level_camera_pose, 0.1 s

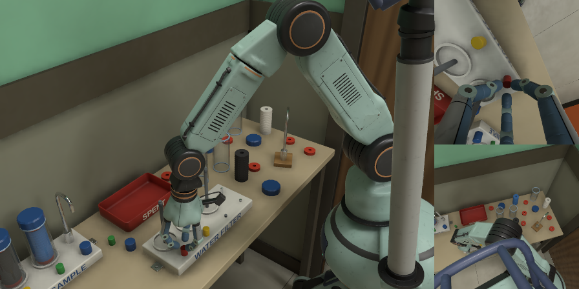R -98 730 697, -8 100 0, -17 -2 -99, 17, tips 0 -16 146, 14 8 146, -15 9 146. Base. Camera 1619, -1 54 84, 100 2 0
R475682424492600500483498401017t500500500i500500500m500500500 B500500500

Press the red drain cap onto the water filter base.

R475682424492600500483498401009t500503500i497498500m504498500
